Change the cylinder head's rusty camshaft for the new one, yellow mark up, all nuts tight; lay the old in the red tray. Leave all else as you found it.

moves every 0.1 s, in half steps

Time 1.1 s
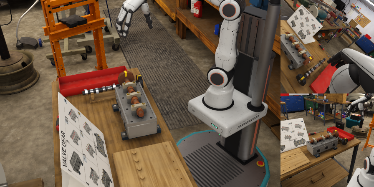C534 R483659630499600500417499444136t521485675i530648677m506649678r482650673l460647646e593627604

hold
R500496500
R500484500e500484500
R502470500e502468500
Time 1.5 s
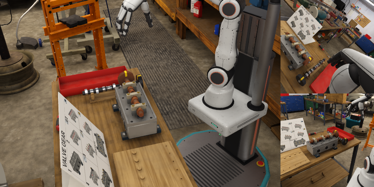C534 R483656630499600500417499444136t521485675i530648677m506649678r482650673l460647646e593625604

R502458500e500460500
R500448500e496460502
R500450500e498460502
R500458498e500460500
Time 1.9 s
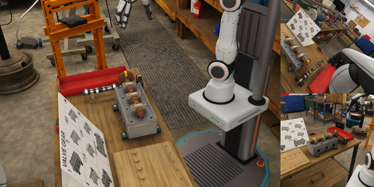C534 R483646630500600500417500444136t521485675i530648677m506649678r482650673l460647646e592617605

R500458498e500460500
R500458500e500460500
R500462500e502460500
R502462500e502460500
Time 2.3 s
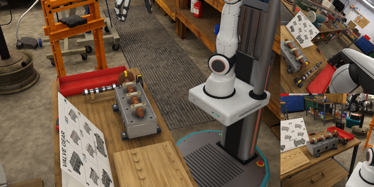C534 R483638630500600500417500444136t521485675i530648677m506649678r482650673l460647646e592608605

R502460498e502460500
R500458500e500460500
R500466500e502460500
R500480500e504466498
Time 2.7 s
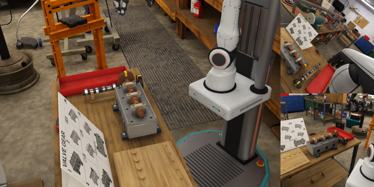C534 R483629630499600500417499444136t521485675i530648677m506649678r482650673l460647646e592599605

hold
hold
hold
hold
hold
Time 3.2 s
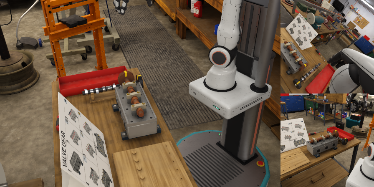C534 R483629630499600500417499444136t521485675i530648677m506649678r482650673l460647646e593597604

B500502497
B502509486
R502498498 B505520470
B508531455
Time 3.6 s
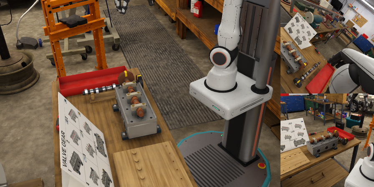C534 R485629632500600500415500448136t521485675i530648677m506649678r482650673l460647646e594597601

B511539444
B512543436
B512543436
B511539441
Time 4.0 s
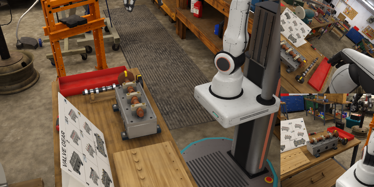C534 R495629634499600500407499464136t521484675i530648677m506649678r482650673l460647646e596597585

B509533450
B506523465
B503511482
hold
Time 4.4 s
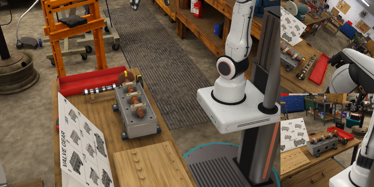C534 R501629635499600500403499475136t521484675i530648677m506649678r482650673l460647646e596597575

hold
hold
hold
hold
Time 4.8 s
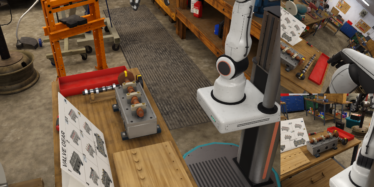C534 R501629636499600500403499475136t521484675i530648677m506649678r482650673l460647646e596597575

Ri499500500m500496500
Ri497500500m500472496r500482502l500495503
Ri494500500m501432475r500445491l503462510
Ri493500499m502422441r502413454l509421491
